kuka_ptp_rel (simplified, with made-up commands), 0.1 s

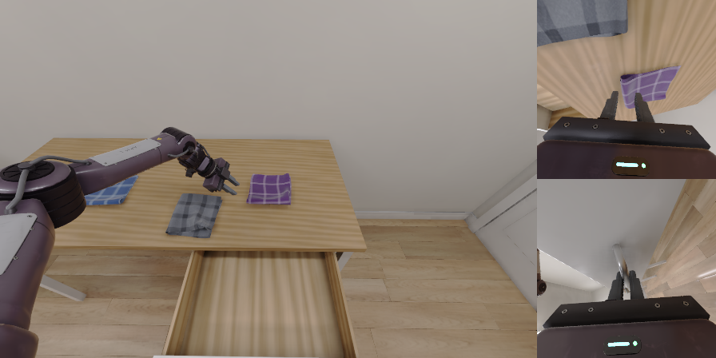R joints -5 26 -110 70 71 20 -46, 128 16 719, 68 71 -18, -25 0 -97, 10. L joints 85 30 -104 58 -50 28 21, 649 128 917, 12 -52 -84, 95 -19 26, 29. Torso joints 769. Base. Head 0 45. Camera 136 1 1482, 70 0 -71, 0 -100 0

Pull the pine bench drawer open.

R: GRIP(0.5)
